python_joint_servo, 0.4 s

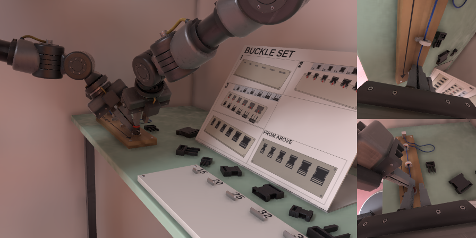R joints 1 48 -68 111 12 -34 -160, 330 -202 844, 54 39 -75, 72 -67 17, 15. L joints 4 -5 -52 77 -13 -44 -74, 337 -172 820, 25 -59 -77, 58 -54 60, 3. Torso joints 931. Base. Camera -436 -539 1064, 93 28 -25, 30 -95 4
right.servo_j([0.022, 0.842, -1.180, 1.941, 0.202, -0.585, -2.794])
right.gripper.move(0.015)
left.servo_j([0.068, -0.095, -0.906, 1.347, -0.226, -0.776, -1.284])
left.gripper.move(0.003)
torso.move(0.931)
base.move(0.000, 0.000, 0.000)

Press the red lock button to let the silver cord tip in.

right.servo_j([0.000, 0.870, -1.180, 1.999, 0.224, -0.616, -2.814])
right.gripper.move(0.016)
left.servo_j([0.068, -0.095, -0.906, 1.348, -0.226, -0.778, -1.284])
left.gripper.move(0.000)
